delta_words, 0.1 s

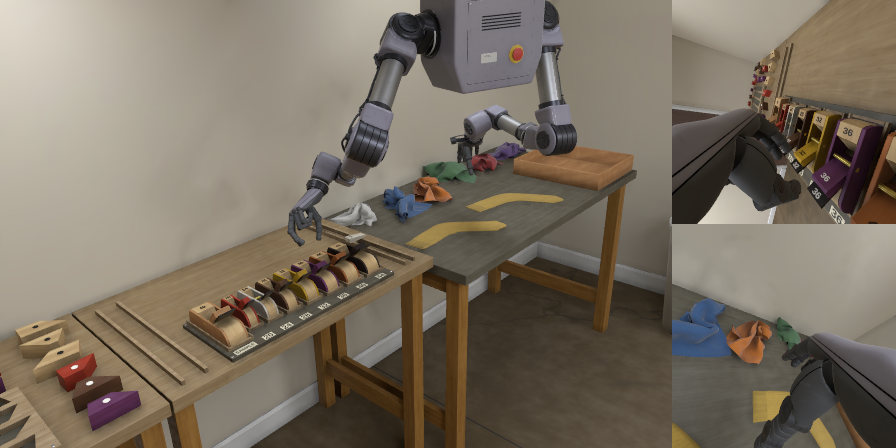R 432 677 2092, 9 99 12, -8 -11 99, 96, tips 15 -12 123, 26 105 124, 5 106 125, -16 106 122, -40 102 103. L -121 691 1554, 22 83 -51, 92 -1 39, 39, tips 15 -19 123, 23 -74 127, 5 -72 125, -11 -40 66, -27 -38 59. Base. Camera 1698, -2 39 92, 100 6 0

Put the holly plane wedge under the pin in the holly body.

R right 0 tipaway 0t500500500 L right 14 down 10 away 35 tipaway 4 cw 9 tipleft 2 close 1t500499500i500500499m500501501r500500500l500500500 B500500500
